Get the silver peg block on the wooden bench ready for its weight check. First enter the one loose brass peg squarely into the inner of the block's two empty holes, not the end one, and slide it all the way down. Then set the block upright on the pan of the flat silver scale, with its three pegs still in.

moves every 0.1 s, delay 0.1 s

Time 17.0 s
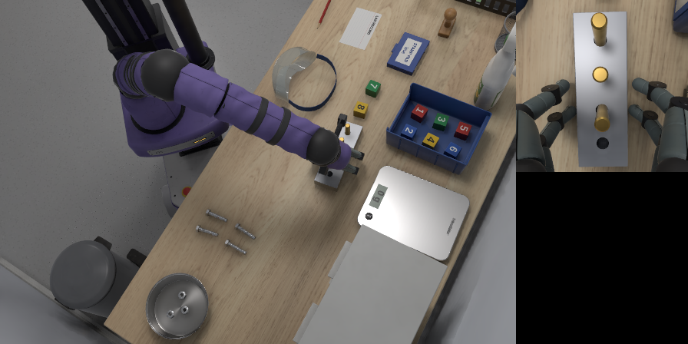C565 R506798383514594531591500458069t518456647i518541647m482541647r482459647e426702389

Rt500504500i500495500m500495500r500505500
Rt500505500i500495500m500495500r500505500
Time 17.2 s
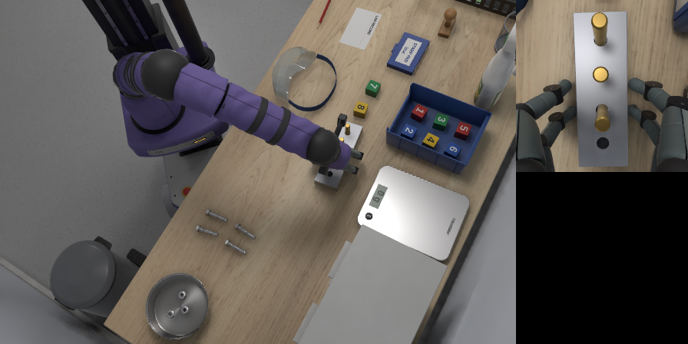C565 R506798383514594531591500458064t518458647i518538647m482539647r482461647e426702389

Rt500505500i500495500m500495500r500505500
Rt500505500i500500499m500495500r500505500
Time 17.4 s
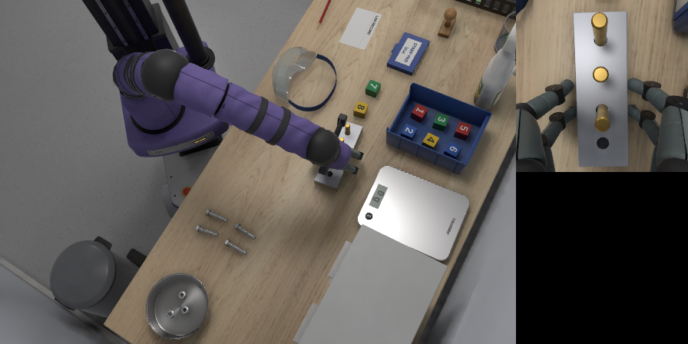C565 R506798383514594531591500458059t518461647i518537647m482537647r482462646e426702389

Rt500505500i500501500m500495500r500505500
Rt500501500i500499500m500499500r500501500
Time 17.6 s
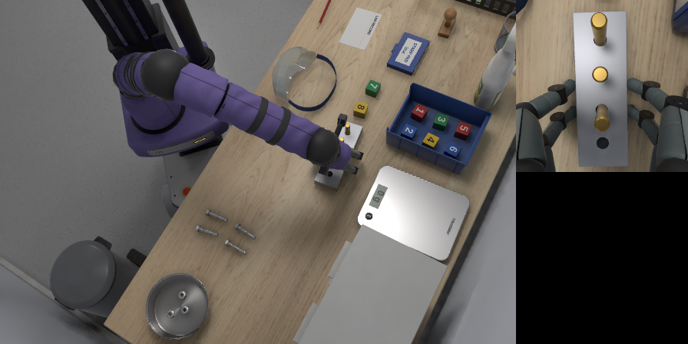C565 R505798383514594531591500458058t518463647i518537647m482537647r482463647e426702389

Rt500515497i500477495m500479496r500521496
Rt500529491i500457485m500459486r500540487
Rt500539484i500447473m500447474r500552475
Ri500448474
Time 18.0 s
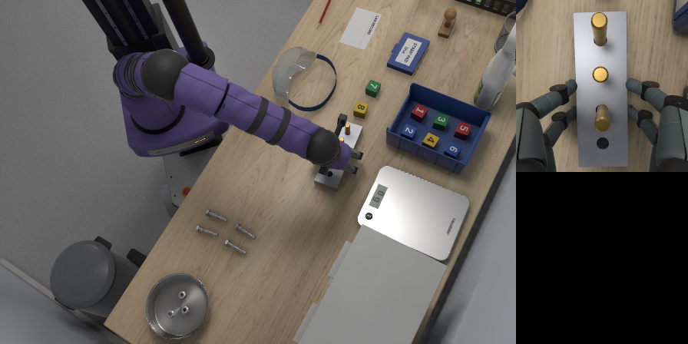C565 R506798383514594531591500458053t518466646i518534646m482534646r482465646e427702389

Rm500449475r500551476
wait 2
R500496499
R501490497
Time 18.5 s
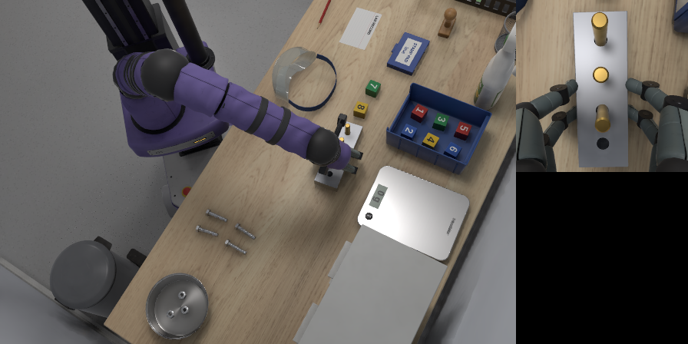C565 R505798383514594531591500458053t518466646i518535646m482535646r482466646e426702389

R504480491
R508473483
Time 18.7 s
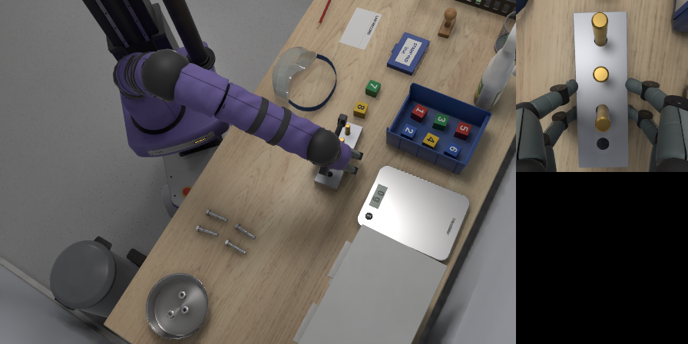C565 R506796381514594531591500458053t518466646i518535646m482534646r482466646e426702389

R515470472500504500500
R522474465499511502500
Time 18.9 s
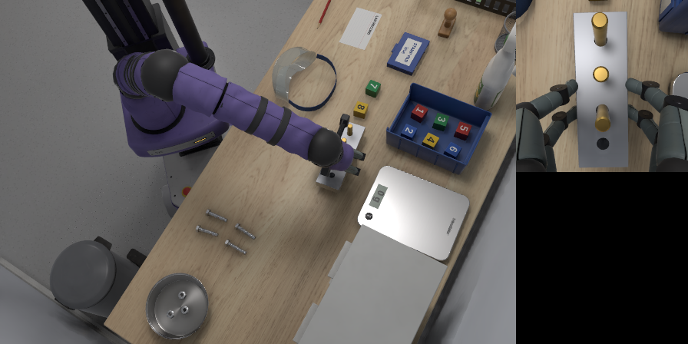C565 R509789374515594530590500456053t518466646i518535646m482534646r482466646e428704387

R524481468497522503500
R523488473496532504500
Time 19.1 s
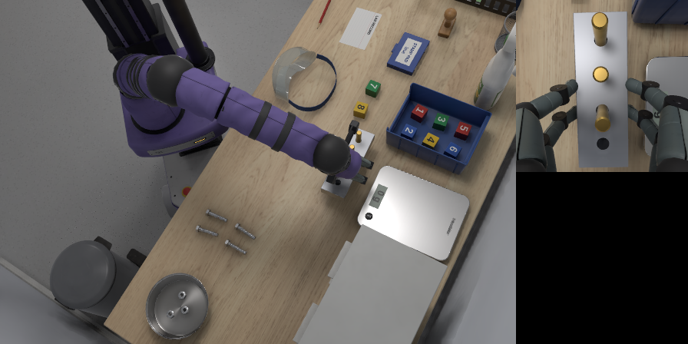C565 R514785366516595526582502442053t518466646i518535646m482534646r482466646e432707387

R524490476496536504500
R526493476496537502500
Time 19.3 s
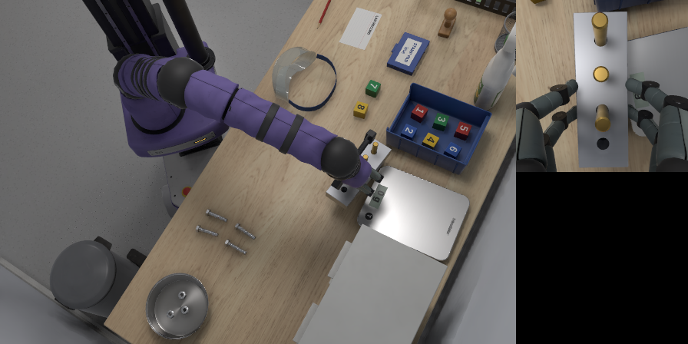C565 R518784362518596520568503427053t518466646i518535646m482534646r482466646e436710389

R528495478497537500500
R528496481497537499500
